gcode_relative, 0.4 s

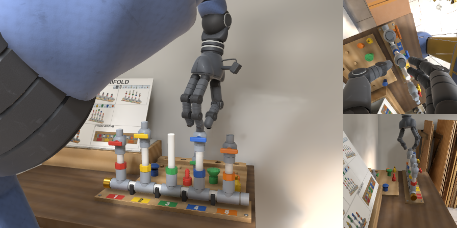R 601 -185 1055, -19 6 -98, -96 18 20, 39, tips 0 -31 176, 15 30 178, -15 30 178. Camera -35 -471 1168, 85 51 -14, 51 -86 -1

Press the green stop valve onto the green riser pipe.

G91 G1 X39.8 Y21.9 Z19.6 A-0.6 B-1.6 C-10.6 S39.6
M100 (thumb) 0.0 -0.8 1.0
